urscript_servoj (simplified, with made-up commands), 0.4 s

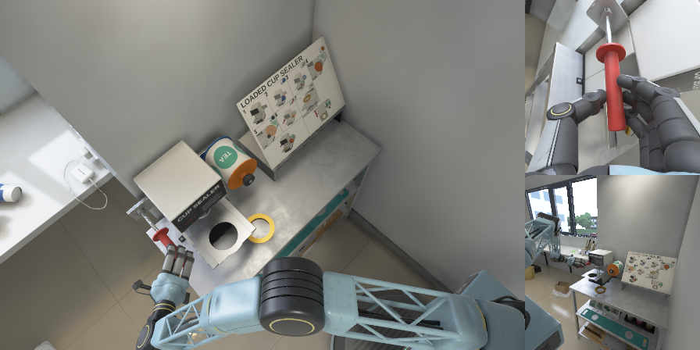R joints -40 68 17 71 92 -79 -8, 791 472 189, 72 -54 -43, -8 -68 73, 20, tips 0 -20 175, 30 15 176, 0 24 178, -30 13 176. Torso joints 637. Base. Camera 358 380 1281, 38 -24 -89, -65 -76 -7
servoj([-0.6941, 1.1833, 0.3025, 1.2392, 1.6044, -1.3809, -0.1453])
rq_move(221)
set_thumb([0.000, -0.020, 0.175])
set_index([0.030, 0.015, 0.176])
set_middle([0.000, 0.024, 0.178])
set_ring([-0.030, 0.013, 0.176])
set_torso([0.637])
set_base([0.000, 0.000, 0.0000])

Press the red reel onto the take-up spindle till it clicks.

servoj([-0.6649, 1.2806, 0.2965, 1.0035, 1.5931, -1.3468, -0.2992])
rq_move(246)
set_thumb([0.000, 0.004, 0.164])
set_index([0.030, 0.002, 0.170])
set_middle([0.000, -0.003, 0.167])
set_ring([-0.030, 0.004, 0.171])
set_base([0.000, 0.000, -0.0002])
